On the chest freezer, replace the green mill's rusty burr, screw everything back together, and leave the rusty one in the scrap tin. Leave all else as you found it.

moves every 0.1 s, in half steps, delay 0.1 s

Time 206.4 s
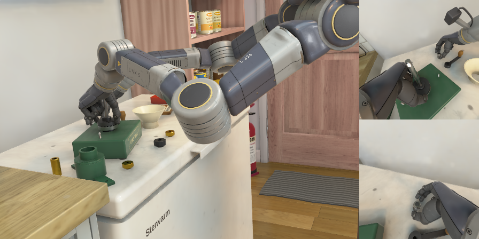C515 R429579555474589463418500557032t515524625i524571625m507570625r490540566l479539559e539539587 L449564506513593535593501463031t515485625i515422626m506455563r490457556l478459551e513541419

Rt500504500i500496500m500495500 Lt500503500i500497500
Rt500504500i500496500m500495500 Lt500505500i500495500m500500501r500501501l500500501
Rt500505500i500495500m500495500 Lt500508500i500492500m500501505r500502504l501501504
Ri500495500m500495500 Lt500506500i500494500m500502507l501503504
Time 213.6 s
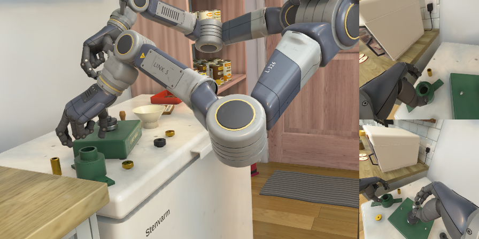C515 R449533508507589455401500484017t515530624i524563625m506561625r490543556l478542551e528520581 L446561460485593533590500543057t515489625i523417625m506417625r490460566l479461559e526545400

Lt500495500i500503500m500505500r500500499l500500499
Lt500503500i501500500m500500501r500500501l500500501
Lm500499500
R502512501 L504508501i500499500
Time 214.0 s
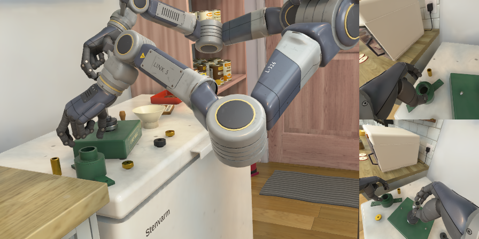C515 R449533508507589455401500484017t515530624i524563625m506561625r490543556l478542551e528520581 L446561460485593533590500543052t515486625i524419625m506419626r490460565l478461559e526545400

R502532501 L504524501498500500500
R502552501 L505536503
R503568503e511536503 L502536501
R501570504e514534505 L502526501
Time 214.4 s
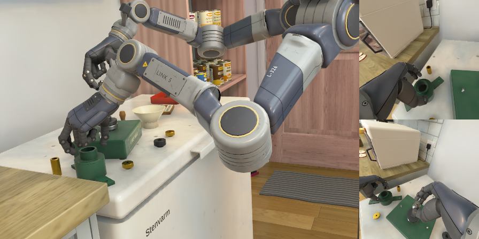C515 R449542508507589455401500484017t516530624i524563625m506561625r490543556l478542551e529524581 L447567460484593532590500543055t515488625i524419625m506418625r490460566l478461560e528547400

R501564504 L502510501
R503550503500502500500t500510498i499495499
R503532503t500511497i499494498
R503516503t500512497m500495498
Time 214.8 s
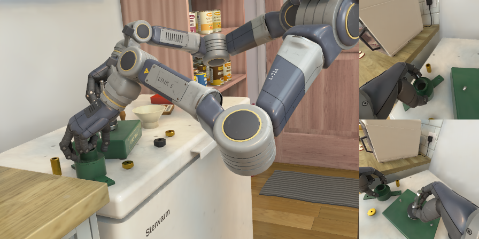C515 R449555508507589455401500485017t516530625i524563625m506561625r490543556l478542551e532531582 L447570460484593532590500543055t515488625i524418625m506418625r490460566l478461560e529549400

R500506502t500510497
Rt500511497
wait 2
R503500503
hold
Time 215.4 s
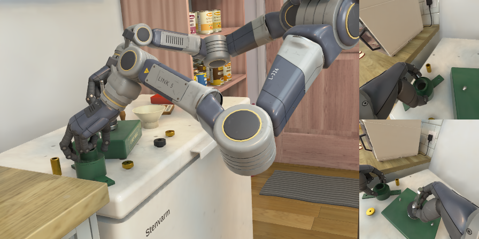C515 R449557508507589455401500485017t516530625i524563625m506561625r490543556l478542551e532533581 L447570460484593532590500543055t515488625i524418625m506418625r490460566l478461560e529549400

L500500502
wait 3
Rt500506498i500497499m500497499 Lt500495500i500505500m500505500
Rt501500500i500499500m500499500 L503500503
Rt500498500i500502500m500502500 Lt500495500i500505500m500505500
Rt500497500i500503500m500503500 Lt500496500i500505500m500505500
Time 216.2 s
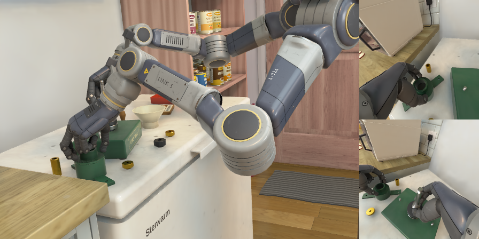C515 R449557508507589455401500485018t516530624i524563625m506561625r490543556l478542551e532533582 L447570460484593532590500543051t515486625i524421626m506421625r490460566l478461560e529549401

Rt499496500i500504500m500505500 Lt500496500i500505500m500505500
Rt499493500i500508500m500509500r500499502l500499501 Lt500496500i500505500m500505500
Rt499493500m500509500r500500504l501498505 L502500500t500496500i500505500m500500501
Rr500499504l500499503 Lt500495500i500501500m500499500
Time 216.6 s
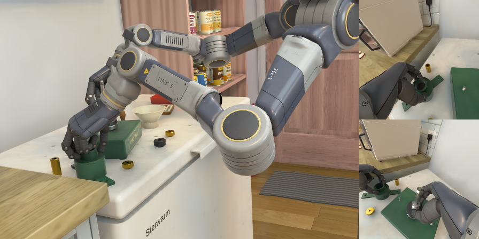C515 R449557509507589455401500485028t516525625i524568625m506567625r490543556l478542551e533533582 L447570461484593532590501543039t515480625i524427626m506426625r490460566l478461560e529549401

Rr500498506l501498504 Lt500496499i500502499m500502499
R502498500r500498505l501498503 Lt501488497i499506498m500506498r500500498l501500498
Rr500499504 Lt501480495i499511497m499511497r500500497
Rl500500502 Lt502478494i499512497m499511497l501500497
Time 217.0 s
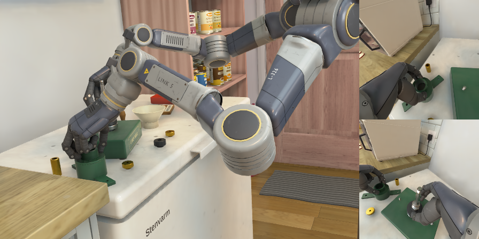C515 R449557509507589455401500485038t515520625i524573625m506573625r490541563l479539557e533533582 L447570461484593532590500543036t515479624i524429625m507427625r490460565l479461559e529549401

R502498500r500500502 Lt501481495i499509498m499509498r500500497
Rl500500501 Lt501484497i499507499m500506499r500500497l500500498
Rl500500501 Lr500500497l500500498
R502498500 Lr500500497l500500498
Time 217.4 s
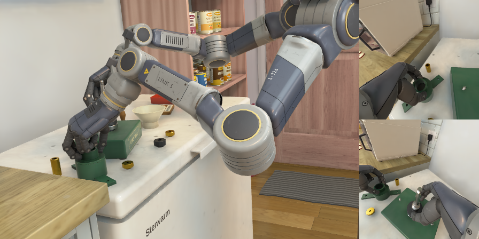C515 R449557508507589455401500485038t515520625i524573625m506573625r490540566l478539559e532533581 L447570461484593532590500543034t515478624i524430625m506429624r490460562l479461556e529549401

Ll500499498
Lr500499497l500499498
R500492510
R499478527 Ll500499498
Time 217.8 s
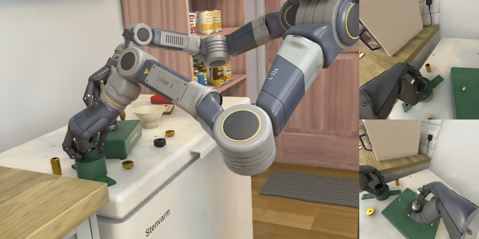C515 R449557508507589455401500485038t515520625i524573625m506573625r490540566l478539559e532533581 L447570461484593532590500543034t515478624i524430625m506428625r490460559l479460553e529549401

R498468540 Lr499499499
R499464546 L502500500
R512474538504498499500 L502488500
R526494522508498500500e512488524 L502470500t501483496i499508498m500507498r500499499l500499499
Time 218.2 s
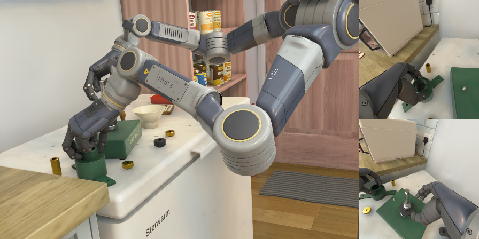C515 R448550517507589455401500485038t515520625i524573625m506573625r490540566l478539559e533530584 L447570461484594532590500543034t515478624i524430625m506428625r490458557l478459552e529549401

R548514511515498502500e519498528 L501444506502506500500
R572526507522498505500 L503422512500514500500t502481495i499510498m500509497r500499499
R588536505526498506500 L504404516500520500500t502479495i499511498m500510497e467446494
R594540505528498505500 L503396520500524502500t503478494m500511497e466438496
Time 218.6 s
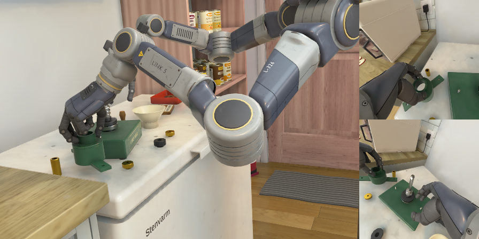C515 R460554520505595468401500484038t515520625i524573625m506573625r490540566l478539559e538530591 L447558462487594533593499537034t514478624i524430625m506428625r490457556l478458551e526544400

R595542507528498503500 L501392522500528502500i498511497e466438502
R592542506528498503500 L502394524500530500500e465438509
R586540505528498503500 L502396526500530500500e466436513
R573534504526498504500 L502398532500532500500e468436518
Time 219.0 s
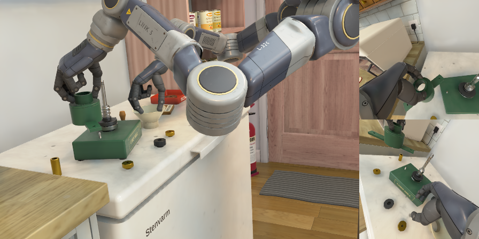C515 R480564522502599488402500483038t515520625i524573625m506573625r490540566l478539559e546533597 L447535467494594535599500516034t515478624i523430625m506428625r490457556l478458551e518531400

R554532503519498501500 L503408545500532500500e468444529
R535536501 L505422563500534500500e467450541
R521532501502500500500 L506444581500532500500e468458551
L505466596500530502500e469470559
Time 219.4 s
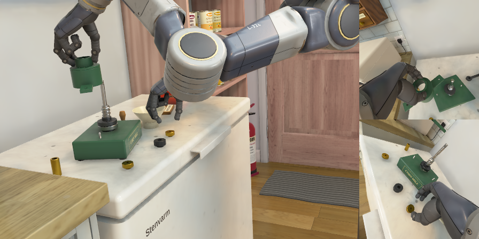C515 R490572523501600500402500482038t515520625i524573625m506573625r490540566l478539559e548535599 L448517479504594535600499491034t515478624i523430625m506428625r490457556l478458551e511518406

L506482599500530502500e473482565
R502498500 L507492595502528500500e477488565
L505500579502522500500e485492553
L506512556500514500500e491500537
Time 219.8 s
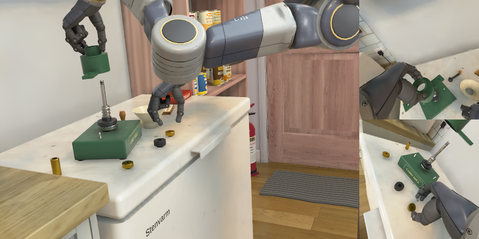C515 R491573523500600500402500482038t515520625i524573625m506573625r490540566l478539559e549536599 L449515500512593534595499469034t515478624i523430625m506428625r490457556l478458551e505513420

L506528532500508502500e497518519
L503548512e504534499
L502564501e508544490
L503572497e510548489
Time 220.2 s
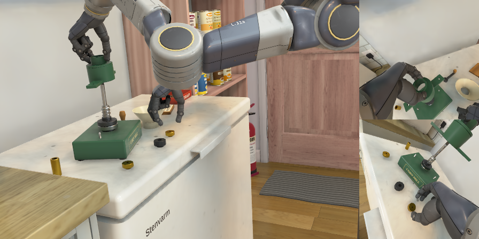C515 R491573523500600500402500482038t515520625i524573625m506573625r490540566l478539559e549536599 L449522507513594533593500464034t515478624i523430625m506428625r490457556l478458551e504516425

L503572497e512548491
L501572498e514546490
L504568499e513540493
L504558499
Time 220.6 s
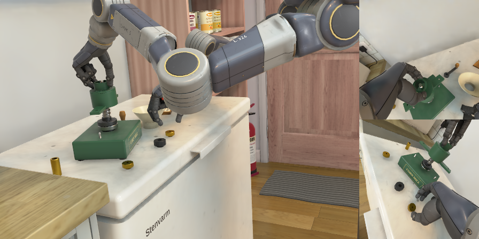C515 R491573523500600500402500482038t515520625i524573625m506573625r490540566l478539559e549536599 L449541506513593533593500464034t515478624i523430625m506428625r490457556l478458551e507527422

L502538500
hold
L504498499
hold
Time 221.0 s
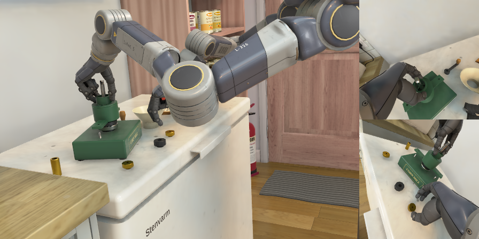C515 R491573523500600500402500482038t515520625i524573625m506573625r490540566l478539559e549536599 L449548506513593533593500464034t515478624i523430625m506428625r490457556l478458551e509533421

hold
hold
hold
L502498500496500501500
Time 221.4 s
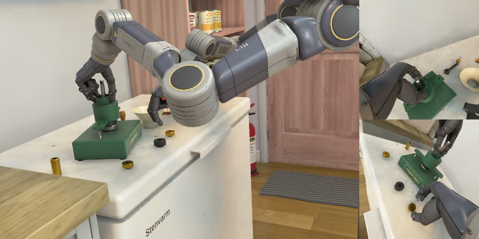C515 R491573523500600500402500482038t515520625i524573625m506573625r490540566l478539559e549536599 L449548506513593533593500464034t515478624i523430625m506428625r490457556l478458551e509533421

L502502501492500500500
L502504501
L502504500
L502506500
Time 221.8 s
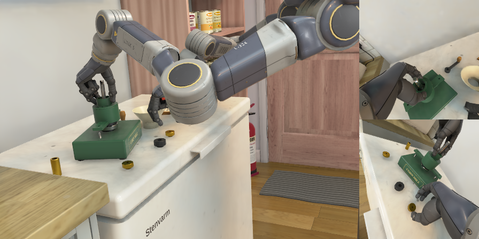C515 R491573523500600500402500482038t515520625i524573625m506573625r490540566l478539559e549536599 L449550507513595530593498464034t515478624i523430625m506428625r490457556l478458551e509532422

L504506499
L504506499
L502506500
L502506500
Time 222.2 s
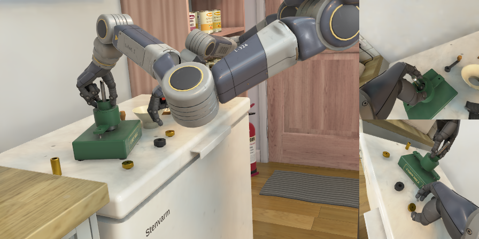C515 R491573523500600500402500482038t515520625i524573625m506573625r490540566l478539559e549536599 L449552507513595530593499464034t515478624i523430625m506428625r490457556l478458551e509533422

L504506499
L503506497
L501506498
L502506500
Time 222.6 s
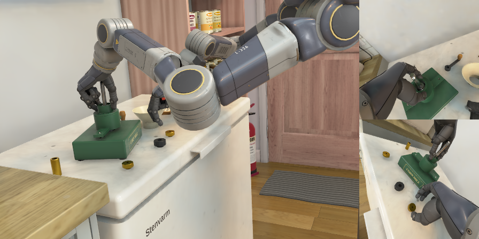C515 R491573523500600500402500482038t515520625i524573625m506573625r490540566l478539559e549536599 L449555507513595530593499464034t515478624i523430625m506428625r490457556l478458551e510535422

L502504500
L504500499
hold
hold
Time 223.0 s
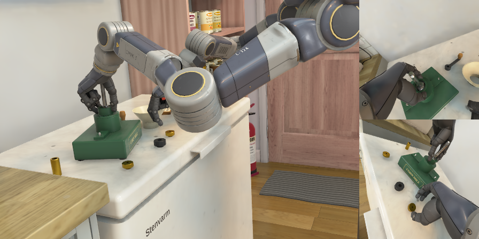C515 R491573523500600500402500482038t515520625i524573625m506573625r490540566l478539559e549536599 L449556507513595530593499464034t515478624i523430625m506428625r490457556l478458551e510536422

hold
R502518501
R502536501
R502540501 L502496500
R502534500
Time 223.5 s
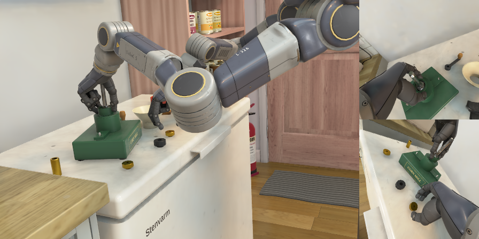C515 R491577523500600500402500482038t515520625i524573625m506573625r490540566l478539559e551538599 L449556507513595530593499464034t515478624i523430625m506428625r490457556l478458551e510536422

R502520500
hold
hold
hold
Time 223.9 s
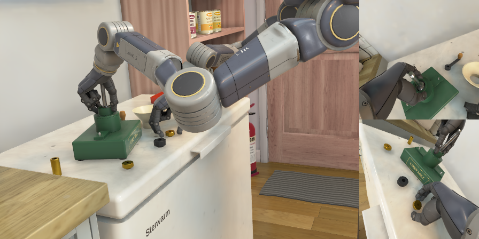C515 R491582523500600500402500482038t515520625i524573625m506573625r490540566l478539559e552541598 L449556507513595530593499464034t515478624i523430625m506428625r490457556l478458551e510536422

R501498498t500506500i500496501m500496501 L502500500t502489498i499505499m500506498
R501498498502500501500 Lt501500500i500501500m500501500
R502500500i500495500m500495500e494492501 Lt500501500i500498500m500498500
R502500500t499505500i500492500m500494500 Lt500502500i500497500m500497500
Rt499504500m500494500 Lt500503500i500496500m500496500
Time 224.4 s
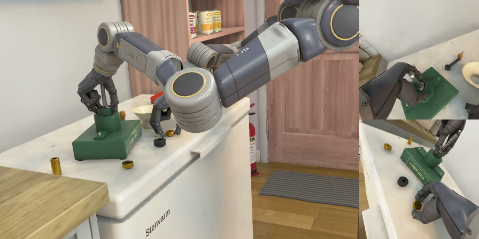C515 R491582523500600501402500482029t516525625i524569626m506569626r490540566l478539559e552540598 L449556507513595530593499464037t515480625i523429625m506428625r490457556l478458551e510536422

Rt500505500i500493500m500495500 Lt500507500i500492500m500492500r500501502l500501501
Rt500501499i499497499m500499499 Lt500508500i500491500m500493500r500503503l501502505
Rt501506499i499496499m500498499r500500499 Lt500505500m500495500r500502506l500501503
Rt501510497i499495498m500496498r500500497l501501498 Lr500501504l501502505
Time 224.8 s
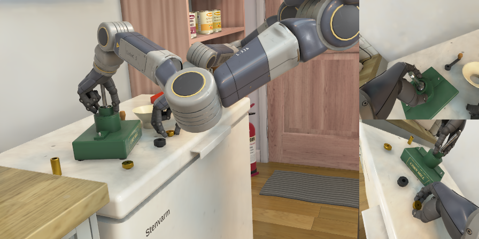C515 R491582523500600501402500482022t515527625i524563626m506565626r490540566l478539559e551540598 L449556507513595530593499464051t515486625i523421625m506420625r490459557l478459552e510536422

Rt501513496i499494498m500495498l501501497 L501496496l500500503
Rt501512497r500500497 L495482481r500500502
Rt501512497i499493498m500494498r500500497l501500498 L489468464r500500502l500500502
Rr500500497l501500498 L490466453r500500502e500482477
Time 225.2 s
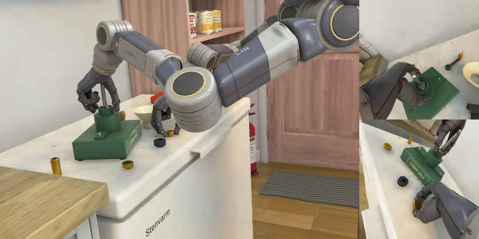C515 R491582523500600501402500482020t515529624i524562626m506564625r490540563l479540557e551540598 L449555505513595530593499464055t515488625i523418625m506418625r490460562l478460557e510535421

R502494500r500500497l500500498 L496472450r500500502e503484472
R500478500 L509490452495500503500r500500502l501500501
R494458500r500501497l500500498 L524514455487498505500r500500502
R475444500500502500500 L541534449481498507500l501501501
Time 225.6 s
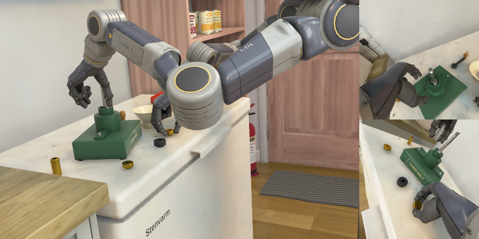C515 R490580523500600501402500482020t515529624i524562626m506564625r490540560l479540554e551539599 L447550495512595528593499464055t515488625i523418625m506418625r490460565l478460559e511533415

R453436501500506500500 L552546437480498509500
R432434501500510500500r500501498l500501499e451456477 L557552430480498509500e546532445
R419438500500512500500e448452472 L557552430477500508500e548526447
R407448501498512500500e452458467 L552546437477500508500
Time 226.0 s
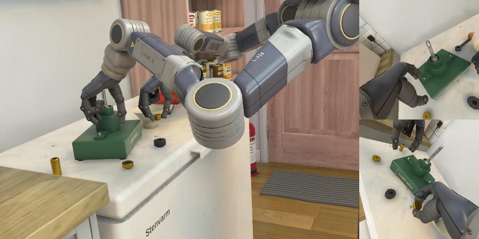C515 R480567524500600501401500486020t515529624i524562626m506564625r490541557l479540553e543531596 L457559481505599514594500466055t515488625i523418625m506418625r490460566l479461560e520539404

R404462503499510502500r499501499l500501499e455466460 L545542448481498507500
R410478504500510502500 L531542466488498503500
R422492503500510502500 L518540481494500501500
R447512503 L508524492
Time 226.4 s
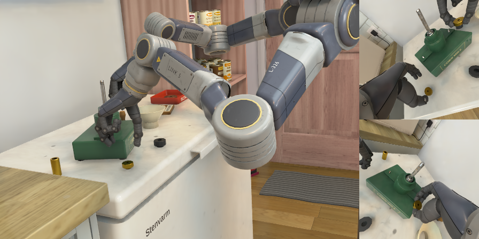C515 R460559524501600500400501494020t515529624i524562626m506564625r490542556l478541551e533524587 L466569469500600501594501467055t515488625i523418625m506418625r490460566l479461560e530545396

R472528503500502502500
R490524502
hold
hold
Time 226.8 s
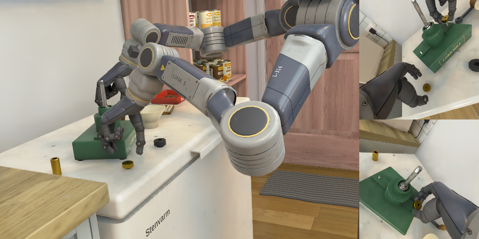C515 R451563524500600500400500497020t515529624i524562626m506564625r490543556l478541551e530525583 L467573468500600500594500467055t515488625i523418625m506418625r490460566l479461560e532547395

hold
hold
R502502500
R500506500498500500500
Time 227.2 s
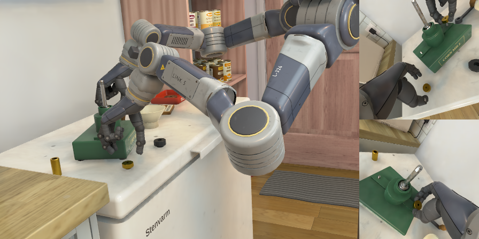C515 R452563524500600500400500497020t515529624i524562626m506564625r490543556l478541551e531525583 L467573468500600500594500467055t515488625i523418625m506418625r490460566l479461560e532547395

R500508502
R502508501
R504506501
R502506500
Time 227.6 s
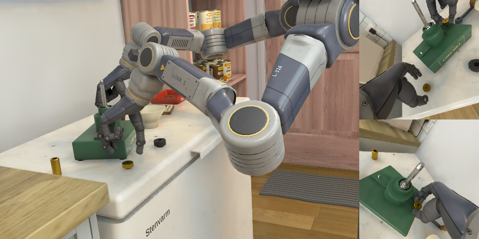C515 R451565524500600499400500497020t515528624i524562626m506564625r490543556l478541551e531526583 L467573468500600500594500467055t515488625i523418625m506418625r490460566l479461560e532547395

hold
R502500500
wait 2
Rt501506499i499497499m500497499
Rt500501500i500500501m500499500
Rt500499500i500502500m500502500
Rt500498500i500503500m500503500
Rt500497500i500504500m500504500
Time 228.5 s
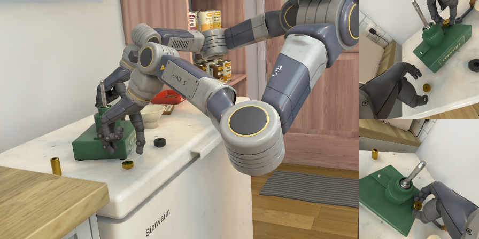C515 R451566524500600499400500497022t514526625i524562626m506564625r490543556l478541551e531527583 L467573468500600500594500467055t515488625i523418625m506418625r490460566l479461560e532547395

Rt500492500i500510500m500508500r500499502l500499501
Rt501494500r501497503l500499504
Rt501497500r500498506l500499503
Rr500499504l501499506
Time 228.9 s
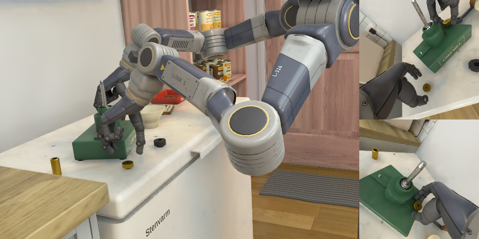C515 R451566524500600499400500497037t515520625i524571626m506572625r490541558l478540553e531527583 L467573468500600500594500467055t515488625i523418625m506418625r490460566l479461560e532547395

Rr500500503l501499504
R502498501r500500502l501499504
Rr500500502
R504498501r500500502
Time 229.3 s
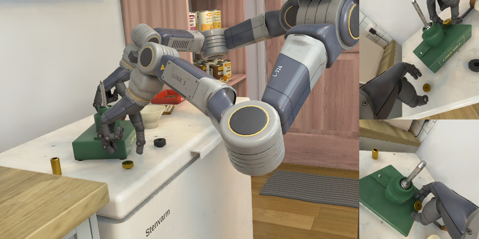C515 R451566524500600500400500497038t515520625i524573626m506573625r490540562l479539558e531527583 L467573468500600500594500467055t515488625i523418625m506418625r490460566l479461560e532547395

Rr500500502
R496498493r500500502
R479496474e478486468
R464496470e471480458
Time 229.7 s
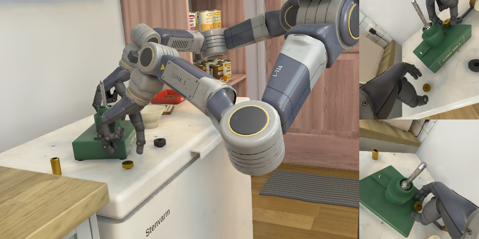C515 R450565523500600499400500497038t515520625i524573626m506573625r490540565l479539559e531527582 L467573468500600500594500467055t515488625i523418625m506418625r490460566l479461560e532547395

R457498484 L502500500
R462498505
R470498528500502500500t499502499
R487500540t498502499
